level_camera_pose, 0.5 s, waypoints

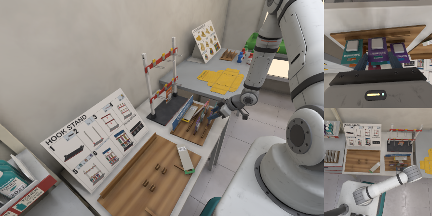R 231 598 631, -56 76 33, -51 0 -86, 60. Base. Camera 1415, -5 64 76, 100 8 0
R558650408444576533449500414060 B500500500

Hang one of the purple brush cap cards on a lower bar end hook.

R558645408444575534448500415057
